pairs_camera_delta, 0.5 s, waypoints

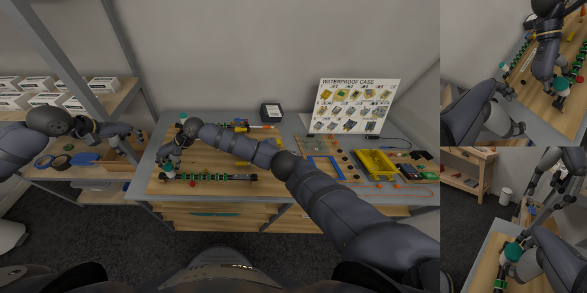R -204 89 597, -7 81 58, -98 -16 10, 22, tips 17 24 123, 15 78 124, 6 44 63, -10 43 56, -22 42 51. L -327 2 545, 0 64 77, -50 67 -55, 52, tips 15 -13 124, 24 -81 125, 6 -80 125, -10 -40 66, -21 -39 59. Base. Head 0 50. Camera 630, 0 -64 -77

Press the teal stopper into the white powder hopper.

R: position x=-3 y=-4 z=-4 rotation rx=+0.1 ry=+0.1 rz=+0.1 grip=+14 thumb thumb_x=-2 thumb_y=-12 thumb_z=+2 index index_x=+0 index_y=+4 index_z=+2 middle middle_x=+0 middle_y=-1 middle_z=+10 ring ring_x=+0 ring_y=-4 ring_z=+8 little little_x=+1 little_y=-2 little_z=+7 | L: position x=+0 y=+0 z=+0 thumb thumb_x=+0 thumb_y=+0 thumb_z=+0 index index_x=+0 index_y=+1 index_z=+1 middle middle_x=-1 middle_y=+1 middle_z=+0 ring ring_x=+0 ring_y=+0 ring_z=-1 little little_x=-1 little_y=+0 little_z=-1 | base forward=+0 left=+0 turn_left=+0.0 | head pan=+0.1 tilt=+0.0
